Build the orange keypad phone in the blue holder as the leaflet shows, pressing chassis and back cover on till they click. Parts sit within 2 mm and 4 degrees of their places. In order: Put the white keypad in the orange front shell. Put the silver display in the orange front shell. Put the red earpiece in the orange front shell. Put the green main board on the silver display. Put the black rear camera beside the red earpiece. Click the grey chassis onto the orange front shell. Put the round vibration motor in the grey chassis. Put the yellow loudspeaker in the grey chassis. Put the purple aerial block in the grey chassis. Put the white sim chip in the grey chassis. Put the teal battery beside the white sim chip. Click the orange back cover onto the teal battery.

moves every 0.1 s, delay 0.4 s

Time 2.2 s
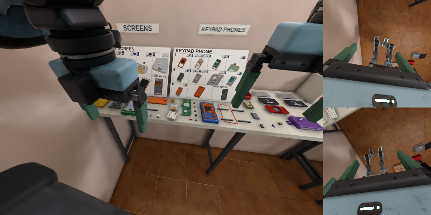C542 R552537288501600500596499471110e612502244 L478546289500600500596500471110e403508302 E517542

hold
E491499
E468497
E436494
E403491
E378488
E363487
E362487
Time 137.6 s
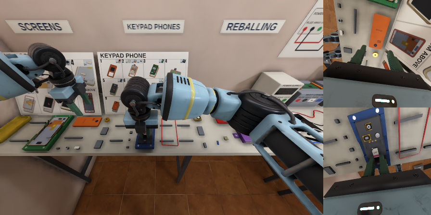C544 R484600310501600500600499501014e560552299 L417584334500600500499500600061e374538270 E500544

R501492500
R502484500500501500540
R507477501500505500540
R515475502500511500531
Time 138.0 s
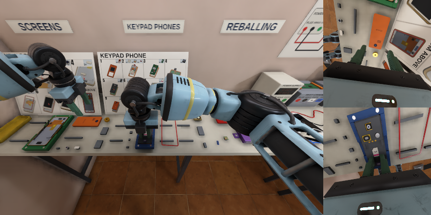C544 R484601310501600500600499501018e560552299 L417584334500600500499500600061e374538269 E500544

R527482503500519500500
R537492505500526500500
R543498506500531500500
R547500506500535500500
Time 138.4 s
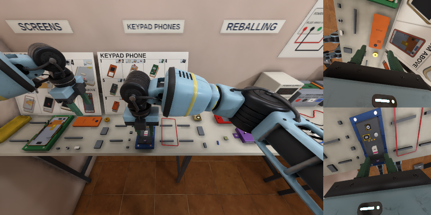C544 R486593310501600500600499495054e563547300 L417584334500600500499500600061e374538269 E500544

R549501505499536500500
R549500506499535500500
R548500506500535500500
R548500506500535500500
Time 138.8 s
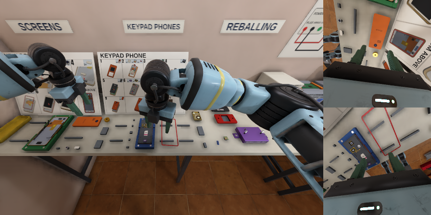C544 R502590312500600500590500456064e580548298 L417584334500600500499500600061e374538269 E500544

R548500506500536500500
R549500506500536499500e538496480
R549500506499535499500
R548500506499535500500
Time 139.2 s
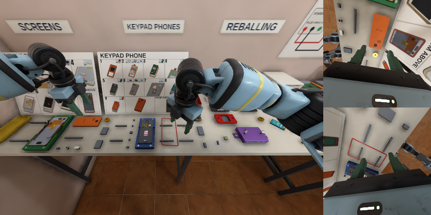C544 R523590315500600500554500416064e599549292 L417584334500600500499500600061e374538269 E500544

R548500506500536500500
R549500506500535500500
R549500506500535500500
R548500506500535500500
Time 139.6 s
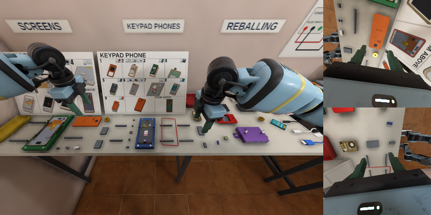C544 R544589318500600499504499400064e615548283 L417584334500600500499500600061e374537269 E500544

R548500506500535499500
R549500506500535499500
R549500506500536500500e517496477
R548500506500536500500e515496478
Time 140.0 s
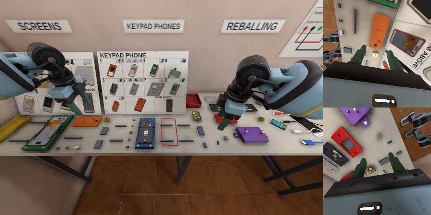C544 R566589320499600500452499412064e627548271 L417584334500600500499500600061e374537269 E500544

R548500506500535500500e512498481
R549501506500535500500e511498482
R549500506500535500500
R548499506500535499500
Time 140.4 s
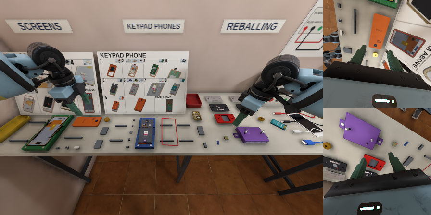C544 R587589323499600500413499450064e634547262 L417584334500600500499500600061e374537269 E500544

R548499506500535499500
R548501506500535500500
R548501506500535500500
R547501506500534500500
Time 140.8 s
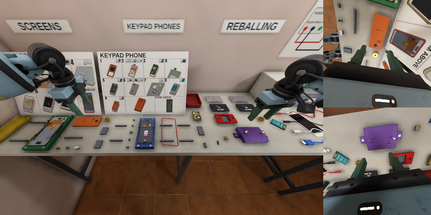C544 R608589326499600500400499501064e638546255 L417584334500600500499500600061e374537269 E500544

R540502505500529500500
R531507504500523499500
R519518503500514499500
R510527501500507499500
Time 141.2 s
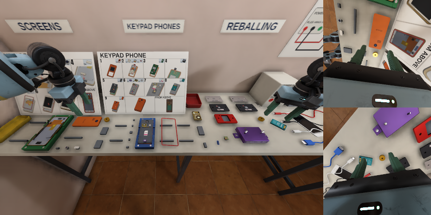C544 R629590329500600500415500552064e639546253 L417584334500600500499500600061e374537269 E500544

R504527501
R501521500
R499511500
hold
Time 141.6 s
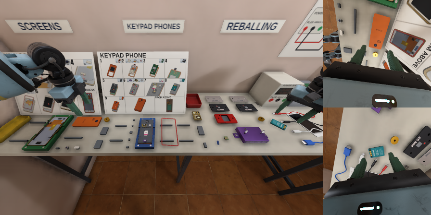C544 R640595330500600500434500575064e639548253 L417584334500600500499500600061e374537269 E500544

R500500500
hold
hold
hold
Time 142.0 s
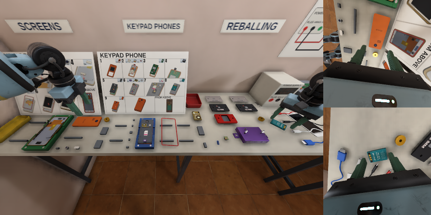C544 R641602330500600500434500575064e639550253 L417584334500600500499500600061e374537269 E500544

hold
R500506501
R500511501499501500500e499498502
R499510501e499498502
R499504501e499501501
hold
R500501500500500499488
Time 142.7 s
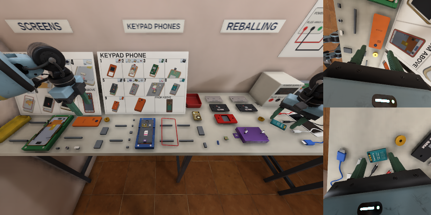C544 R641604330500600500434500575064e639550253 L417584334500600500499500600061e374537269 E500544

hold
R500500500
hold
R500498500
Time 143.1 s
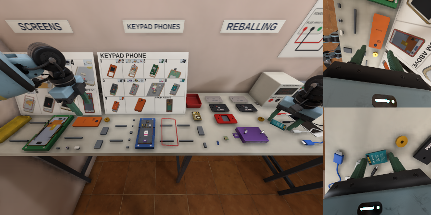C544 R641606331500600499435501576064e638550254 L417584334500600500499500600061e374538270 E500544

R500492500500500500494
R499483500500499500500
R496473499500498500500
R490467499500495500500
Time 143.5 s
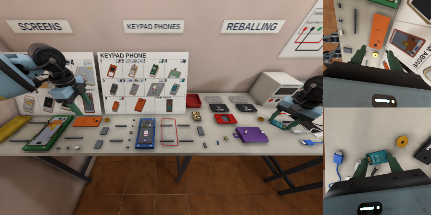C544 R641606331501600499435502576055e638550254 L417584334500600500499500600061e374538269 E500544

R479470498500491501500
R468478497499486501500
R458489496499481500500
R450496496500478500500
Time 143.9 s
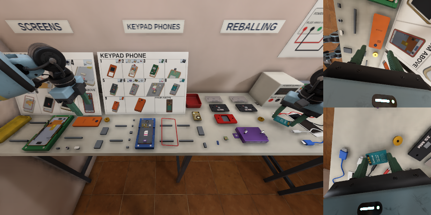C544 R639596330501600499432501573055e639548254 L417584334500600500499500600061e374538270 E500544

R447500495500477500500
R447500495500476500500e495498510
R447500495500476501500
R447500495500477501500
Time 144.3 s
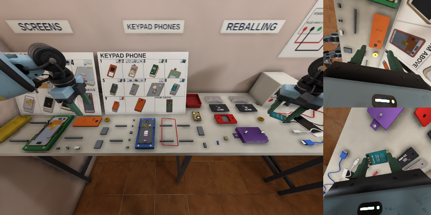C544 R621590329501600499415501553055e638547255 L417584334500600500499500600061e374538269 E500544

R447500495499477501500
R448500495499477500500
R447500495500477500500
R447500495500476500500
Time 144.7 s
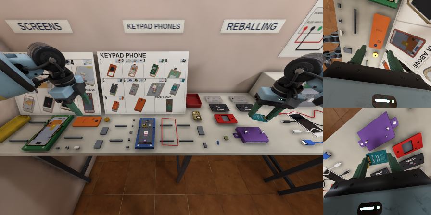C544 R598589326501600500402501520055e635546260 L417584334500600500499500600061e374537269 E500544

R448500495500476501500
R447500495500477501500e477499525
R447500495500477500500
R447500495500477500500
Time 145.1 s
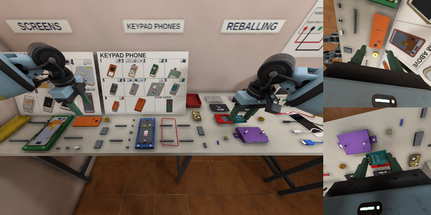C544 R575589324502600500401501484055e628548270 L417584334500600500499500600061e374537269 E500544

R447501495500477500500
R447500495500477501500
R447499495500476501500
R447499495500476500500
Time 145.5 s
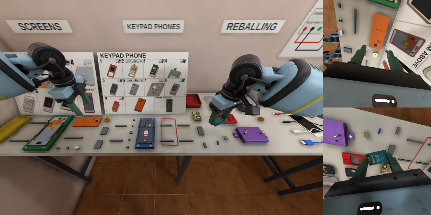C544 R552590321501600500413501451055e617548281 L417584334500600500499500600061e374538270 E500544

R447500495500477500500
R447500495500477500500e458497517
R447500495500476501500e455495515
R447500495500477501500
